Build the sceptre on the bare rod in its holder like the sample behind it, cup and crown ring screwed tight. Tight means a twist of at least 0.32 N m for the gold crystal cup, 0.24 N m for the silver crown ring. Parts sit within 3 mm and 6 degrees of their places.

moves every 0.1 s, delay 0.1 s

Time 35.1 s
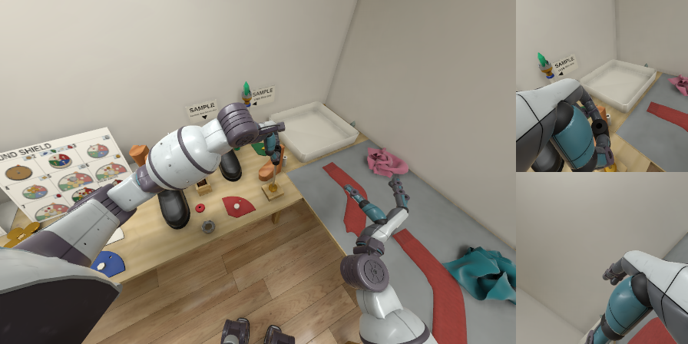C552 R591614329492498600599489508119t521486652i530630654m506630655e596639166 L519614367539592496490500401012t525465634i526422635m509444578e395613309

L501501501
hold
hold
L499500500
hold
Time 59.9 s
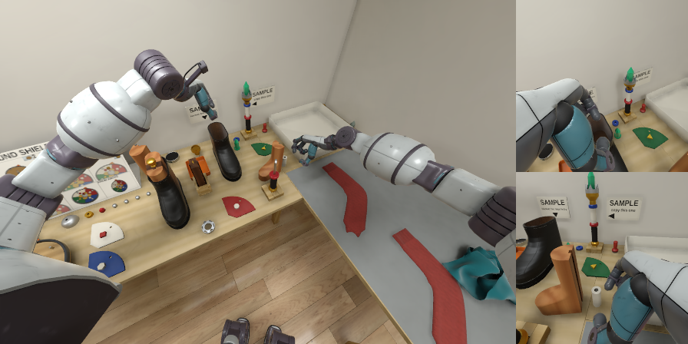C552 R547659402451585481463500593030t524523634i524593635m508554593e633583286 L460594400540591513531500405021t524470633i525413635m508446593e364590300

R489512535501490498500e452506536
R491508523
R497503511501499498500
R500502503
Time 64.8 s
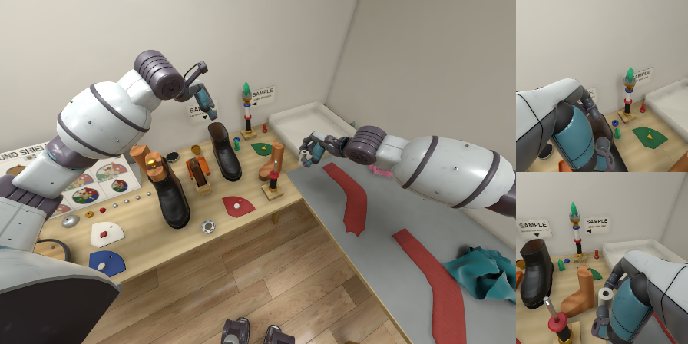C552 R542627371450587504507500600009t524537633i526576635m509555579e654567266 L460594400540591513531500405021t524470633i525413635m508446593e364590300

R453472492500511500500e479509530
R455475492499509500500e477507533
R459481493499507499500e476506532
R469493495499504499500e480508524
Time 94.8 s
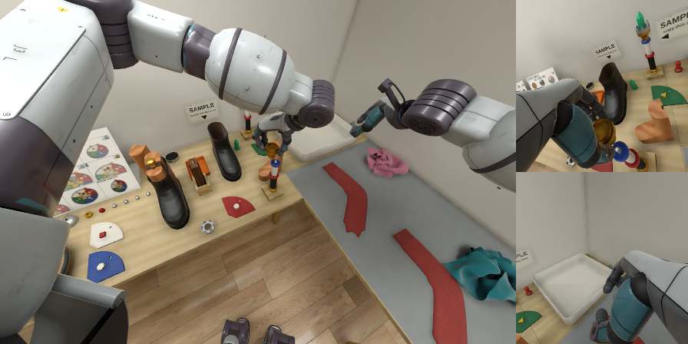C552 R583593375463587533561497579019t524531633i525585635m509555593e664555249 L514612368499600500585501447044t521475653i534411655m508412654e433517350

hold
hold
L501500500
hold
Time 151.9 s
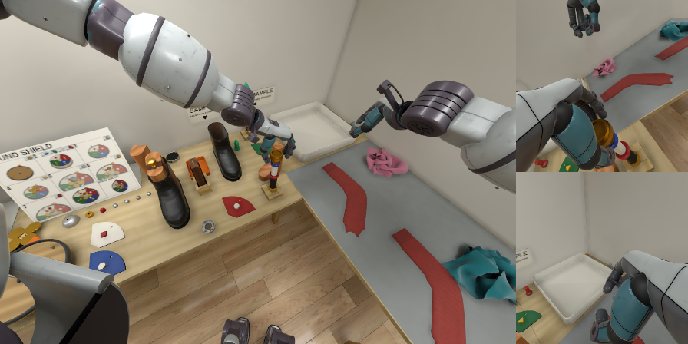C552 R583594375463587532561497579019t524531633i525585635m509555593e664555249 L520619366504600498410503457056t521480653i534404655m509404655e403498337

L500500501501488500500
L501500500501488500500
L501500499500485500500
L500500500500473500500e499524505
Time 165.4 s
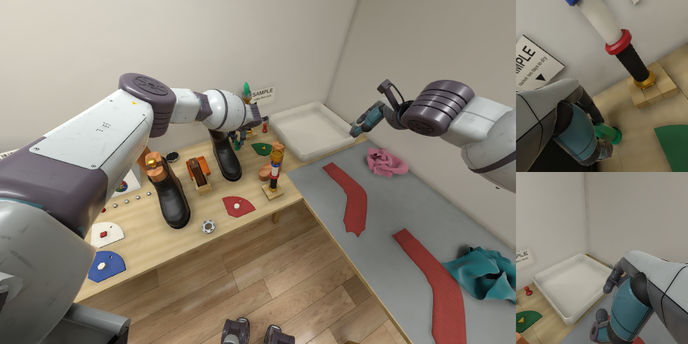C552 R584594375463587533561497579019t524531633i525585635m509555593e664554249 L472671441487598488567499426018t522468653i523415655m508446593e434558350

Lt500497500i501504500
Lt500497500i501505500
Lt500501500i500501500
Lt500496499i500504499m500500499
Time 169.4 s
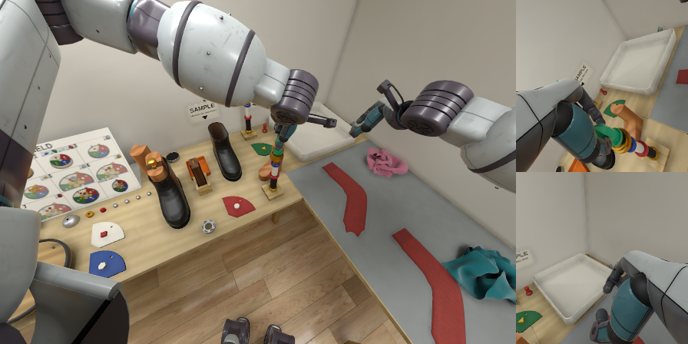C552 R584594375463587533561497579019t524531633i525585635m509555593e664555249 L519602367483599502488500401011t522464653i524420654m508444579e418506344

L498504499
L500505500
L500506500
L500506500t502489498i501511497
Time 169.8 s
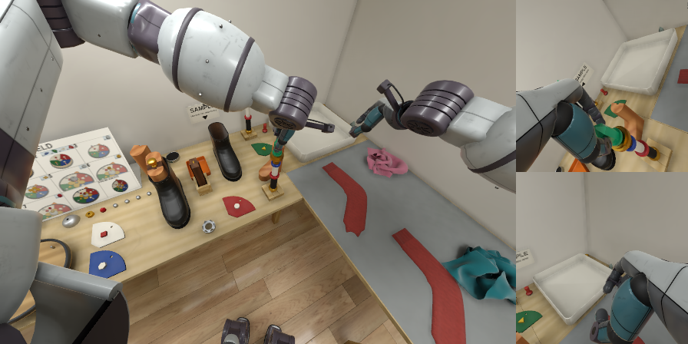C552 R584594376463587533561497579019t524531633i525585635m509555593e664555249 L519604366483598504488502401011t522464653i524420654m508444579e418507345

L500505500
L500505500
L500505500
hold
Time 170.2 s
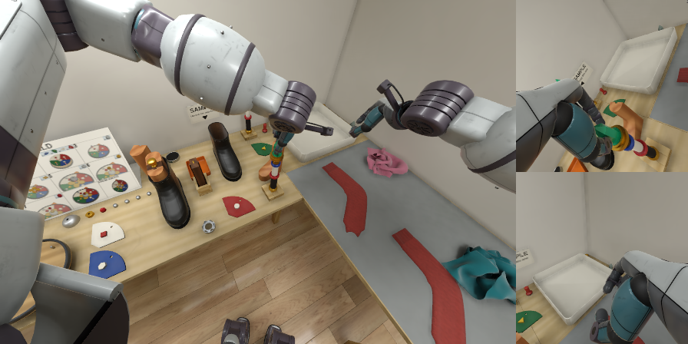C552 R584594375463587533561497579019t524531633i525585635m509555593e664555249 L519606366483598504488502401011t522463653i523420654m508444579e418509345

L500500500
hold
hold
hold
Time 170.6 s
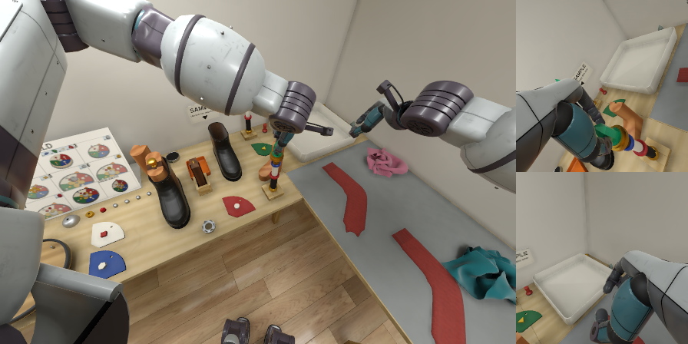C552 R584594375463587532561497579019t524531633i525585635m509555593e664555249 L519606366483598504488502401011t522463653i523420654m509444579e418509345

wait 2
Lt501491498i501509498
Lt500496499i500504499
Lt500501500i500500499
Li500499500
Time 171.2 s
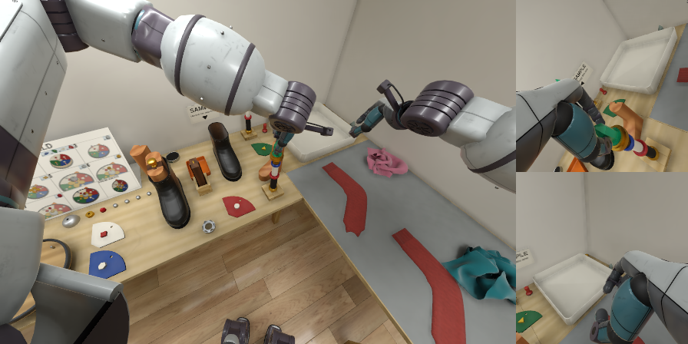C552 R584594375463587533561497579019t524531633i525585635m509555593e664555249 L519606366483598504488502401012t522464653i523420655m509444579e418509345

Lt500501500
Lt500501500
Lt500503500i500499500
Lt500507500i499494500m500501503
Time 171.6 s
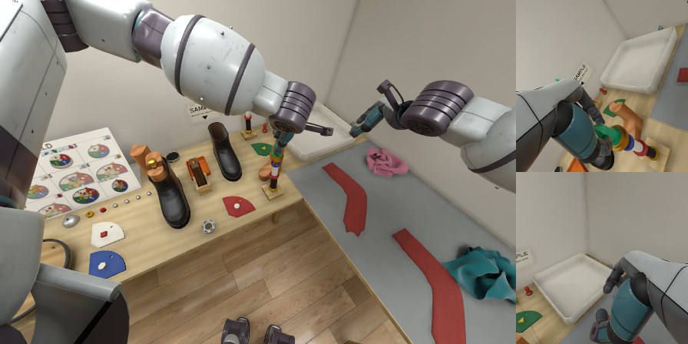C552 R584594375463587533561497579019t524531633i525585635m509555593e664555249 L519606366483598504488502401014t522466653i523418655m509444579e418509345

Lt500509500i499490500m500501507
Li499493500m500500507
Lm500500508
Lm500500506
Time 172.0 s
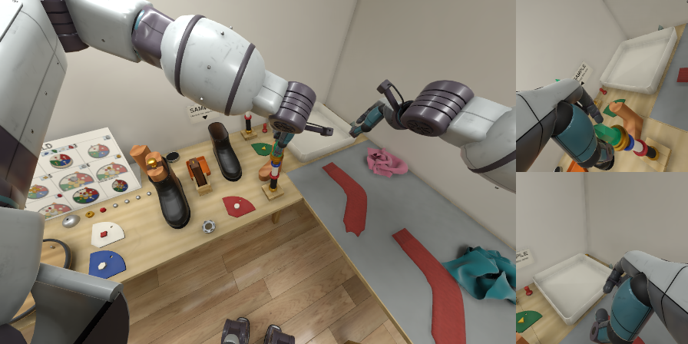C552 R584594375463587533561497579019t524531633i525585635m509555593e664555249 L519606366483598504488502401027t522474653i522409655m509445586e418509345

Lm500501504
L493496501m500500502
L483490502m500500502
L469486503501496500500
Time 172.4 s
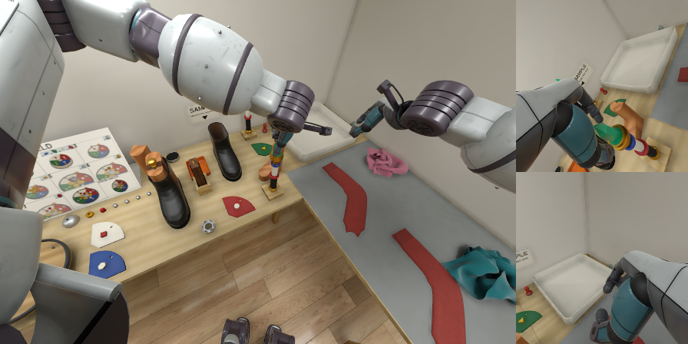C552 R583594375463587532561497579019t524531633i525585635m509555593e664555249 L517605367483598504488502401028t522475653i522409655m509446592e417509345

L457486501501492499500e462493485
L450498498500488499500e461499485
L451512494500485498500e466507487
L456525491501483498500
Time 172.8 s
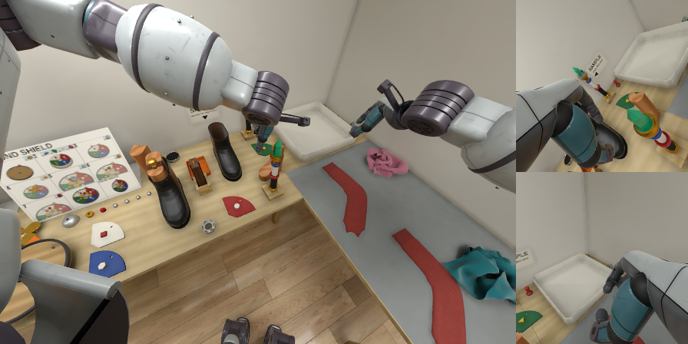C552 R584594375463587533561497579019t524531633i525585635m509555593e665555249 L500602367484599503501503400028t522475653i522409655m509446593e403507339

L461530491501482498500
L464533489501481499500
L465532489501481499500e487521498
L467531487501481498500e489519498
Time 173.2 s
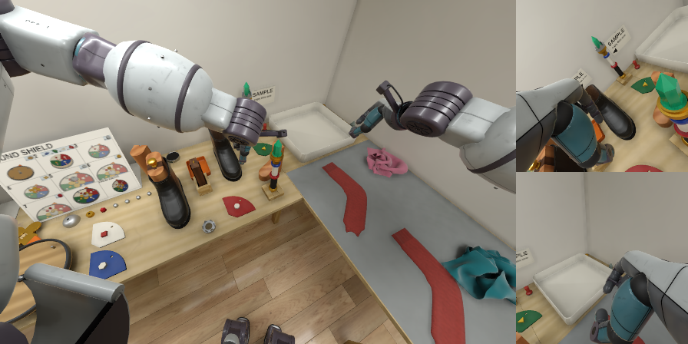C552 R584595376463587532561497579019t524531633i525585635m509555593e664555249 L484614363487599501526504404028t522475653i522409655m509446593e392516337

L470530485501482498500
L472531482501482498500
L474529481501482498500
L476531478501481498500e496523499
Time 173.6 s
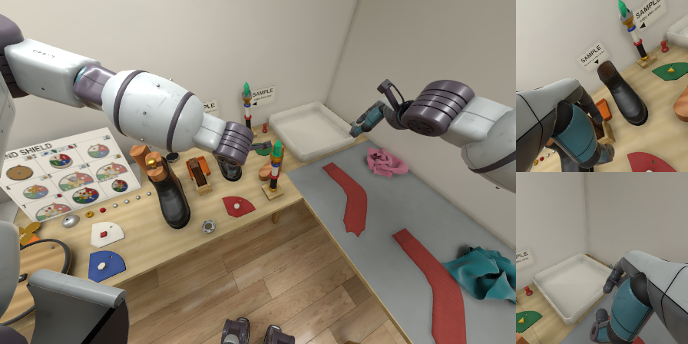C552 R584594375463587533561496579019t524531633i525585635m509555593e664555249 L472626356491600500551504414028t522475653i522409655m509446593e387524335

L478531477501481499500
L479530475501482499500
L479532473501482498500
L480532471501482498500e495526497
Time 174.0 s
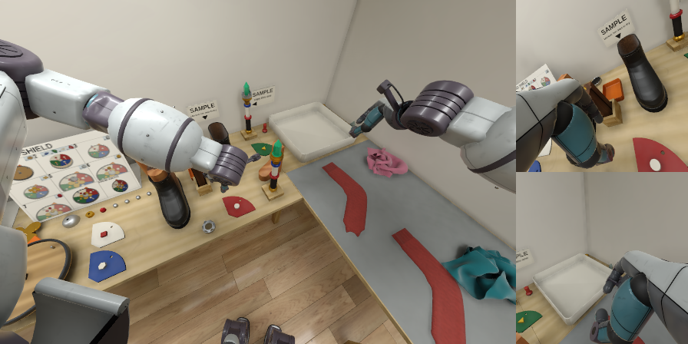C552 R584594375463587532561497579019t524531633i525585635m509555593e664555249 L462639346494600499572504430028t522475653i522409655m509446593e384535334

L481532469501482498500e496526496
L482533467501482498500e495528495
L482534465500482498500e493531493
L485530469500485498500e492531491
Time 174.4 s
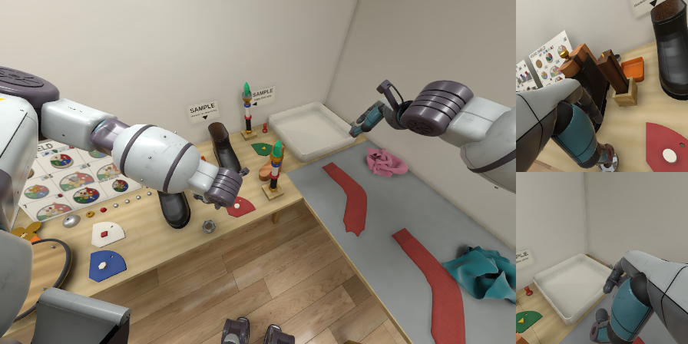C552 R584594376463587533561497579019t524531633i525585635m509555593e664554249 L455652333497600500587502451028t522475653i522409655m509446593e382546332

L490522476500489499500e486537484
L493518480500492499500e481545475
L492518481500494499500e480544472
L492515484501496499500e484533477
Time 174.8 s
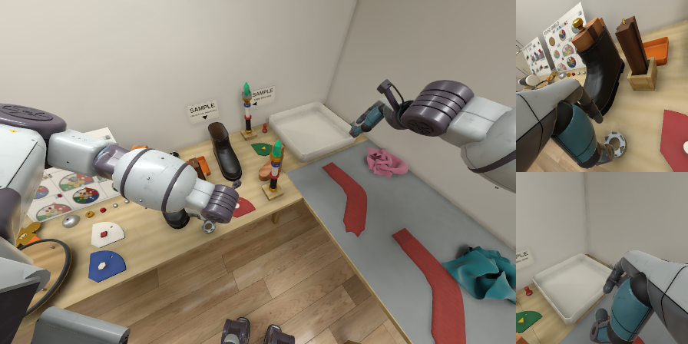C552 R584594376463587533561497579019t524531633i525585635m509555593e664555249 L451661323499600500594501465028t522475653i522409655m509446593e377562326

L495509490e491519485
L498504495
L500501499500500500500
L501501500
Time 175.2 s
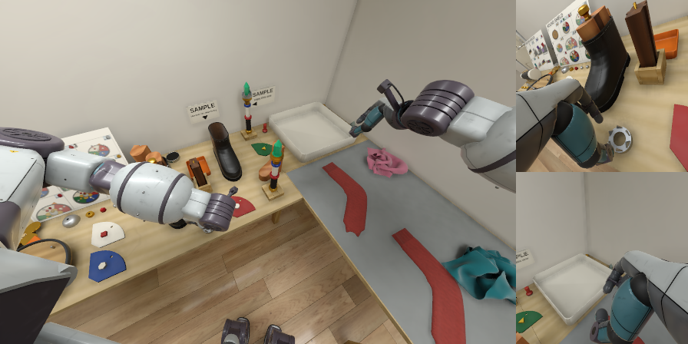C552 R584594376463587533561496579019t524531633i525585635m509555593e664555249 L449664320500600501595501468028t522475653i522409655m509446593e372571319

hold
Lt499501500i500498500m500500501
Lt499509502i501488502m499499514
Lt499522502i505476502m498488538
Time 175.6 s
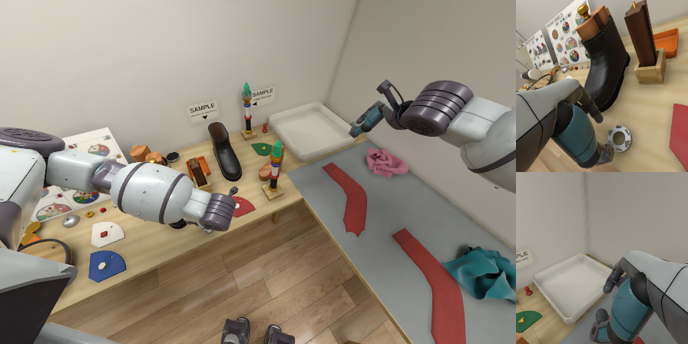C552 R584594376463587533561497579019t524531633i525585635m509555593e664555249 L449665320499600500595501468029t522476653i522407655m509446594e372571319

Lt500530500i510469499m498453555
Lt501525498i507476497m501429543
Lt501517497i506487497m503441519
Lm503472501
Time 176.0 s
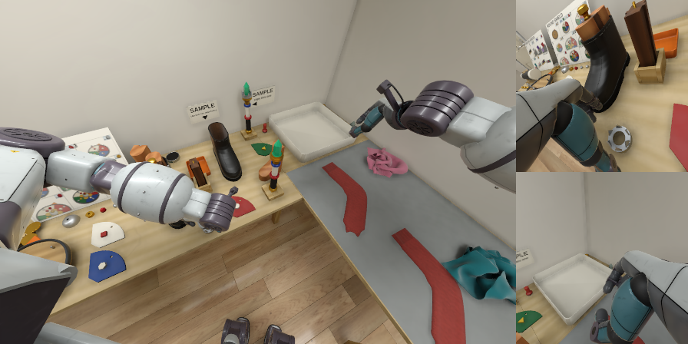C552 R584594376463587533561497579019t524531633i525585635m509555593e664555249 L449665320500600500595501468108t521508653i531372654m507388655e372571319

Lt500504499m501490499
hold
hold
L500504502t500497501i501503501m500504500
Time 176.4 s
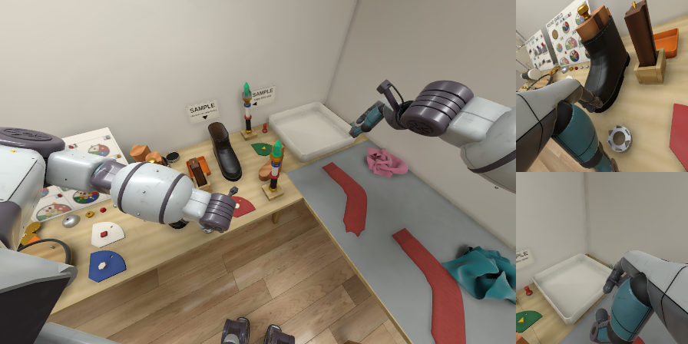C552 R584594376463587533561497579019t524531633i525585635m509555593e664555249 L449665320500600500595501468119t522514652i533371654m509370655e372571319

L501509503t500494502i501506501m500507500
L501512504t500491501i500509500m500510500
L501511504t500490501i500508499m500510500
L500511505t499490500i500505498m500511500
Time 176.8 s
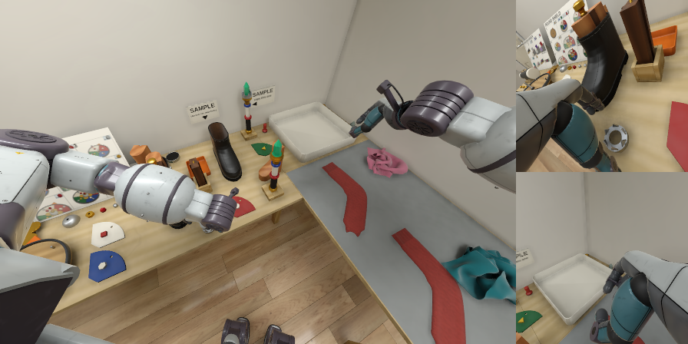C552 R584594376463587532561497579019t524531633i525585635m509555593e664555249 L449668321499600500595501468105t522506654i533381656m509379654e373572319

L500511504t499490500i500505499m500511500
L501512503t500490500i500508500m500511500
L501512502t500490500i500510500m500510500
L501512502t500491500i500510500m500505500e504503502
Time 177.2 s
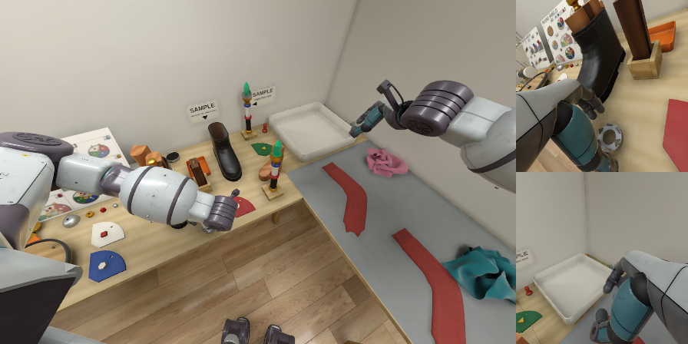C552 R584594376463587533561497579019t524531633i525585635m509555593e664555249 L450673323499600500595501468081t521493654i533390655m509393655e374574319

L500511502t500492500i500505500m500505500e504502502
L500511501t500498500i500505500e503503501
L499510500t500498500m500503500
L500506500i500502500
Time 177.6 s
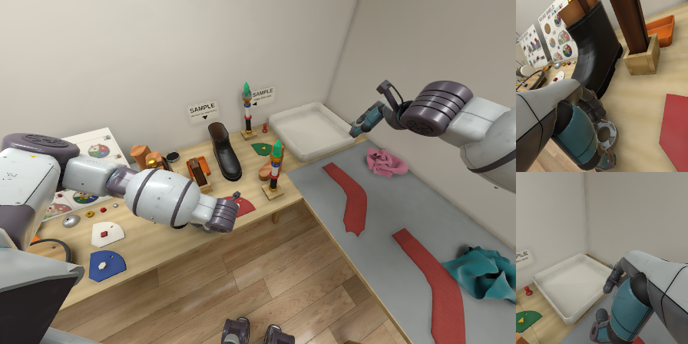C552 R584594376463587532561497579019t524531633i525585635m509555593e664555249 L450678323499600500595501468066t521485654i533399654m509399655e376576320

L499504500t501495499i500503500m500503499
Lt501490499i500505500m500506499
Lt501488499i500506500
Li500506500m500505500
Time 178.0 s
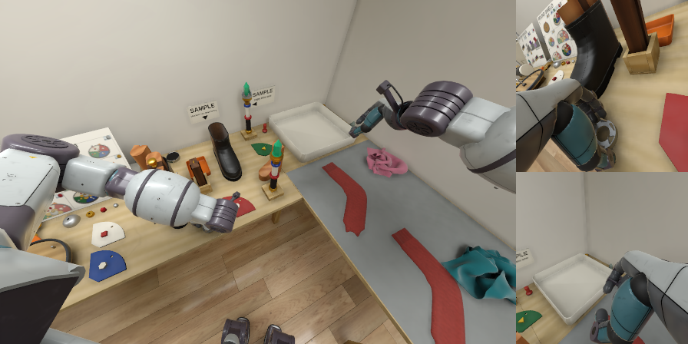C552 R584595376463587532561497579019t524531633i525585635m509555593e664555250 L450678323500600500595500468059t521482653i533402655m509404654e375576320

L499501500t501489499i500507499m500506499
L500499500t501489499i500507499m500506499
Lt500490499i500506500m500506500
Lt500490499i499506500m500506500
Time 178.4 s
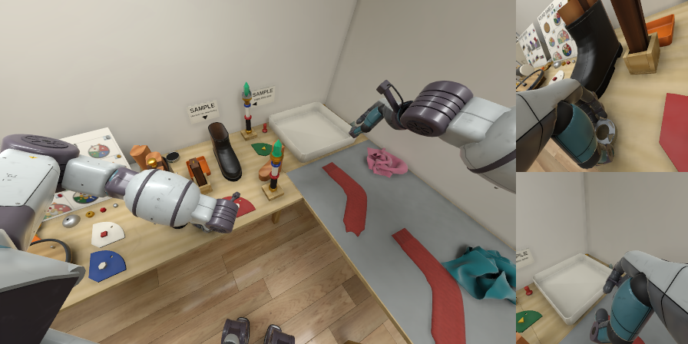C552 R584594376463587532561497579019t524531633i525585635m509555593e664555249 L450678323500600500595500468047t522475653i534407654m509408653e376576320

Lt500489498i499507499m500507499
Lt501488498i499507499m500508498
R500500500
hold
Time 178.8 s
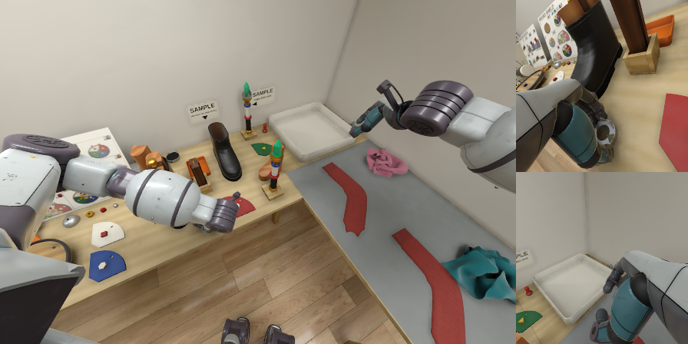C552 R584594376463587533561497579019t524531633i525585635m509555593e664555249 L450678323500600500595501468046t522475653i533408654m509409654e376577320

hold
hold
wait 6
L499497500
L500495500
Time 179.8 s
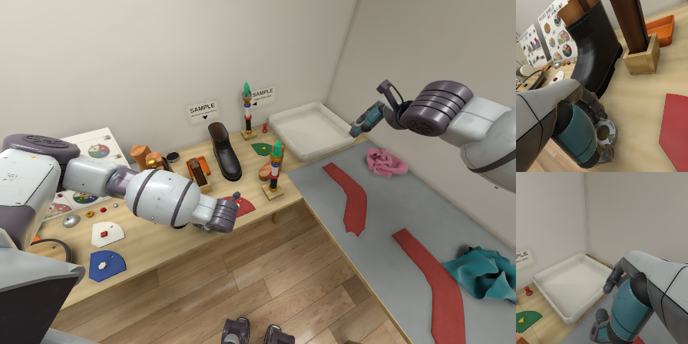C552 R584594376463587533561497579019t524531633i525585635m509555593e664555249 L450678323500600500595501468046t522475653i533409655m509410654e376577320

L500492500
L500491500
L500493500
hold
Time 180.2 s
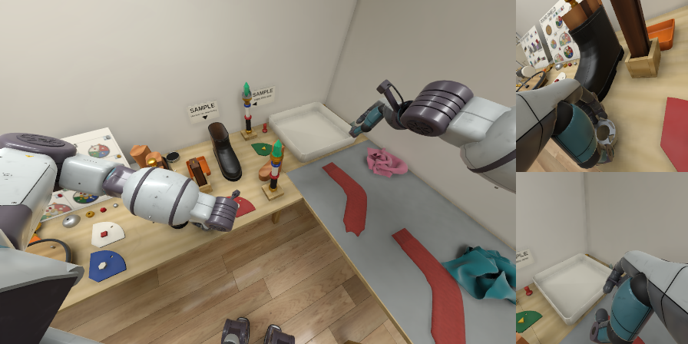C552 R584594376463587533561497579019t524531633i525585635m509555593e664555249 L450674323500600500595501468046t522475653i533409655m509410654e375575320

hold
hold
L500491501
L501479502e497489503
L505465508500501500500e498482506
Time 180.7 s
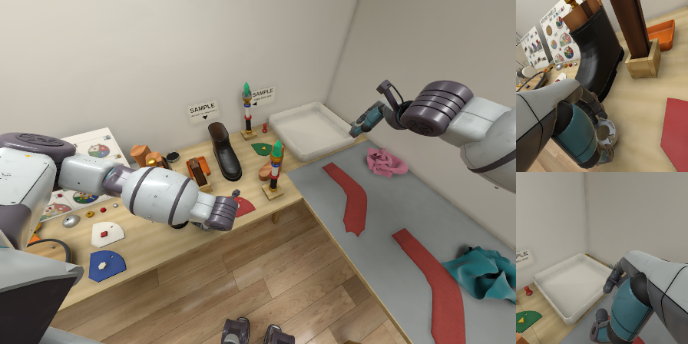C552 R584594376463587532561497579019t524531633i525585635m509555593e664555249 L450673323500600500595501468046t522475653i533409655m509410654e374575319

L510457515e500479508
L515454524500502500500e504478511
L518457530500503500500e509478514
L520460534500503501500e512480516
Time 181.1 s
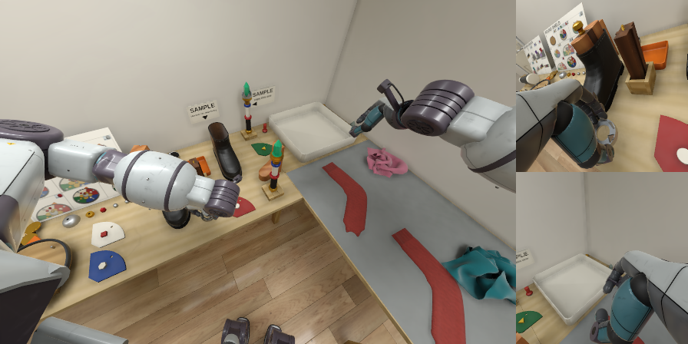C552 R584594376463587533561496579019t524531633i525585635m509555593e664554249 L453657329500600501594500466046t522475653i533409655m509410654e374566322

L521459536500503501500e514479516
L523459534500503500500e515479516
L524459531500503500500e519471519
L527458528500503500500e526455524
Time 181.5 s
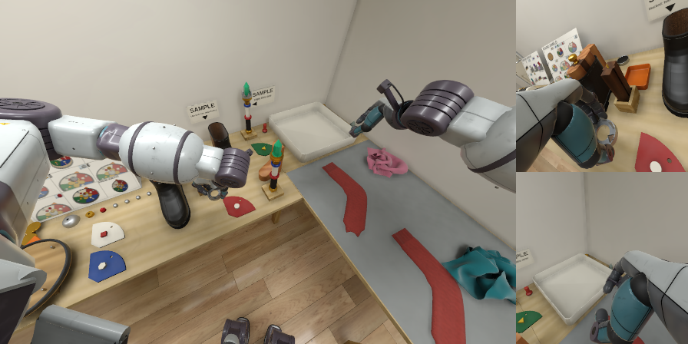C552 R584594376463587532561497579019t524531633i525585635m509555593e664555249 L462640343499600501592501462046t522475653i533409655m509410654e379558329

L530457526500504500500e532441526
L533457522500504500500e537435523
L535457517500504500500e540432519
L537456513500503500500e541436514
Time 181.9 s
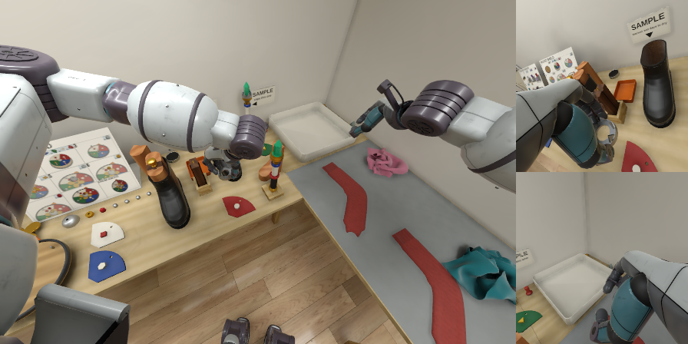C552 R584594375463587532561497579019t524531633i525585635m509555593e664555249 L474623353500600501590501457046t522475653i533409655m509410654e392536338

L538459509499503500500e542442510
L539459507500503500500e543443506
L540459505500504500500e542448502
L541460505500504500500e540461501
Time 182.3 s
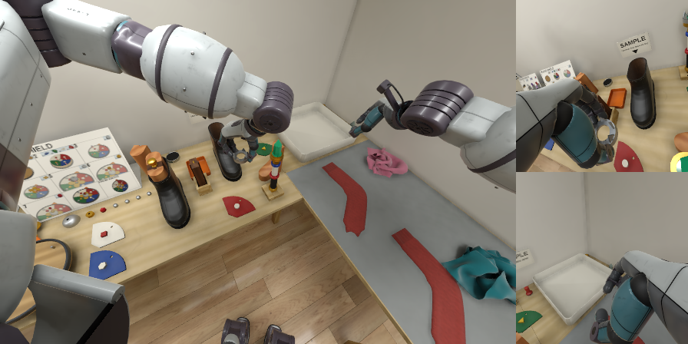C552 R584594376463587533561497579019t524531633i525585635m509555593e664555249 L489606358500600501588501453046t522475653i533409655m509410654e409511343

L543461507500503500500e542457497
L545471511499503500500e544468499
L546480517500503500500e541481501
L537503518
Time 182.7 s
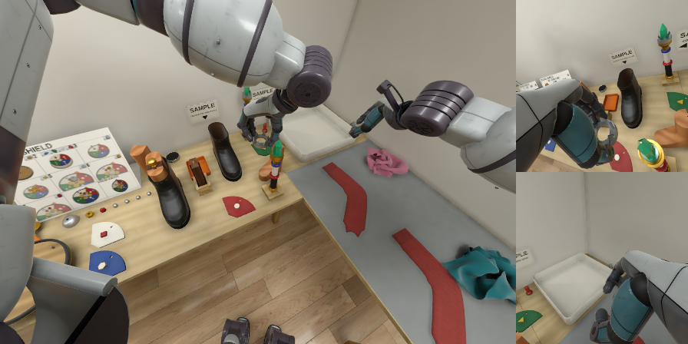C552 R584594376463587533561496579019t524531633i525585635m509555593e664554249 L507590361499600501586501449046t522475653i533409655m509410654e427494343

L526520516
L513526510500501499500
L504520504
L499510501
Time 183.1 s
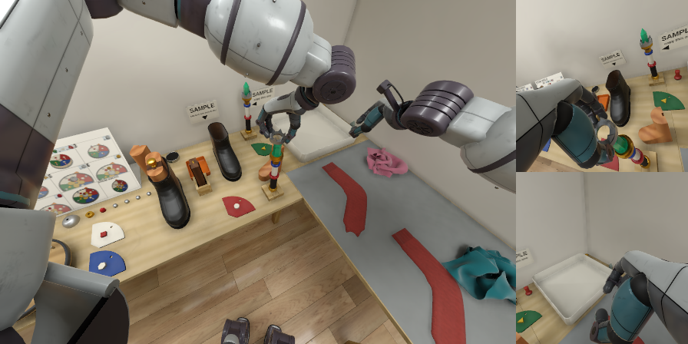C552 R583594375463587532561497579019t524531633i525585635m509555593e664555249 L518595366499600499585501447046t522475653i533409655m509410654e438498345

L498504499
hold
hold
L501508500
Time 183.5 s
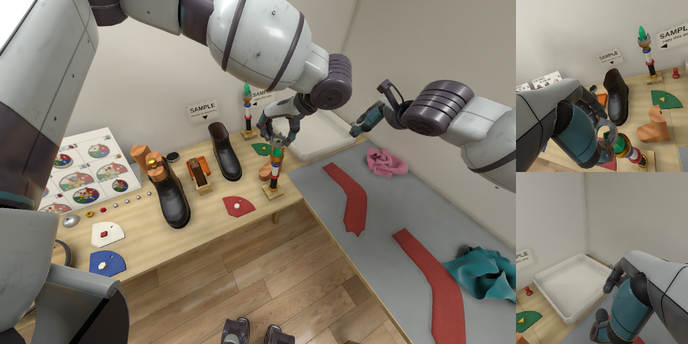C552 R584594376463587533561497579019t524531633i525585635m509555593e664555249 L519598367500600500585500447046t522475653i533409655m509410654e439500346

L502516499499500499500
L502519499e505509503
L501517500
L500515500
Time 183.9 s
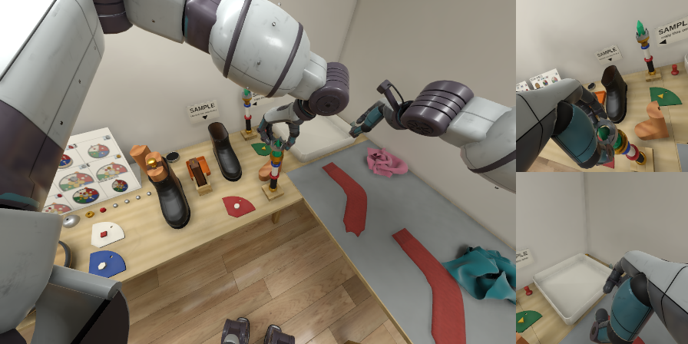C552 R584594375463587532561497579019t524531633i525585635m509555593e664555249 L519603366501600499585499447046t522475653i533409655m509410654e440503347

L500515499
L500513500
L500512500
L500508500
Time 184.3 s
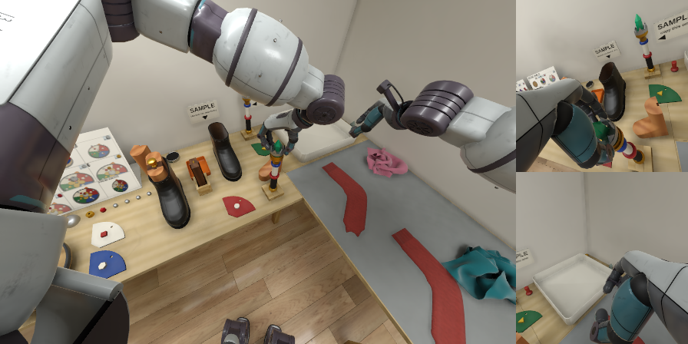C552 R584594376463587533561497579019t524531633i525585635m509555593e664555249 L519609366501600499585499447046t522475653i533409655m509410654e441506348

hold
hold
hold
hold
hold
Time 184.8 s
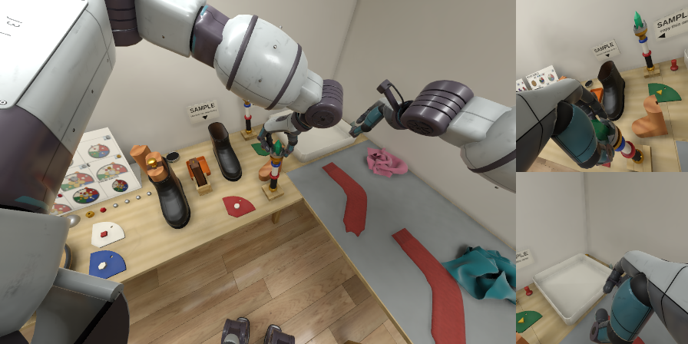C552 R584594376463587533561497579019t524531633i525585635m509555593e664555249 L519611366501600499585499447046t522475653i533409655m509410654e441507349

L499500500
hold
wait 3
L500502500
L500504500
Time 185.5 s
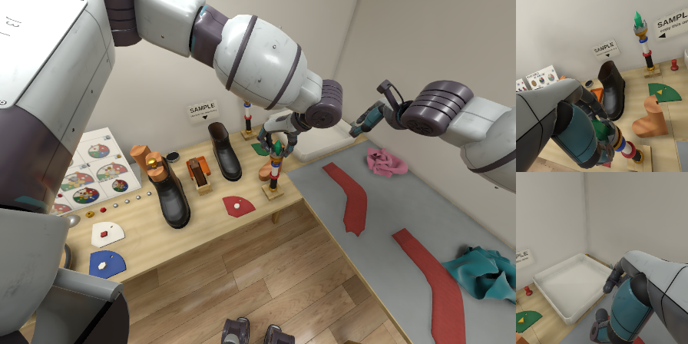C552 R584594376463587533561497579019t524531633i525585635m509555593e664555249 L519611366501600499585499447046t522475653i533409655m509410654e441507349

L500505500
L500504500
L500505500
L500504500
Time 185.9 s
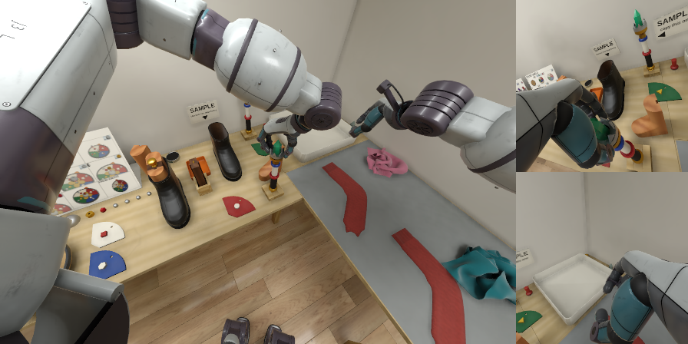C552 R584594376463587533561497579019t524531633i525585635m509555593e664555249 L519612366501600499585499447046t522475653i533409655m509410654e441508349

L500500500
hold
hold
hold
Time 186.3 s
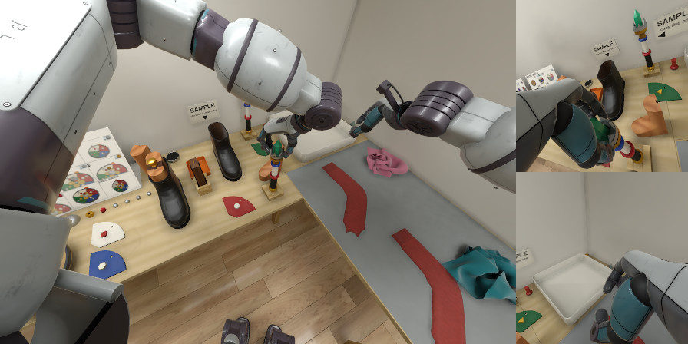C552 R584594376463587532561497579019t524531633i525585635m509555593e664555249 L519612366501600499585499447046t522476653i533409655m509410654e441508349

hold
hold
L500500500500513500500t500485497i500506499m499507498
L500500500500528500500t500484497i500507499m499508498
L499500500500543500500t500483497e472485493
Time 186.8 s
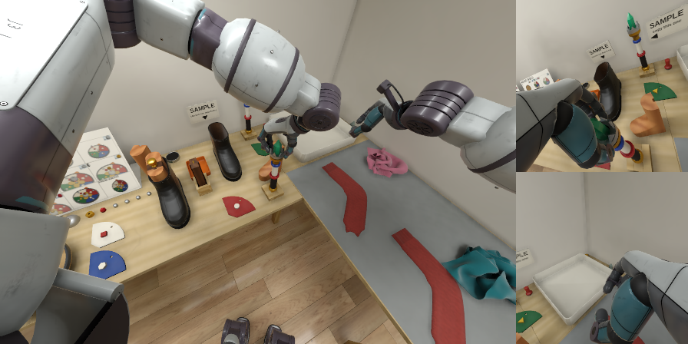C552 R584594376463587533561497579019t524531633i525585635m509555593e664555249 L519612366500600499578499438046t522475653i534409655m508410654e440508349

L499500500500552500500
L500500500500557500500e453487488
L500501500500557499500
L500501500500558499500e442495484
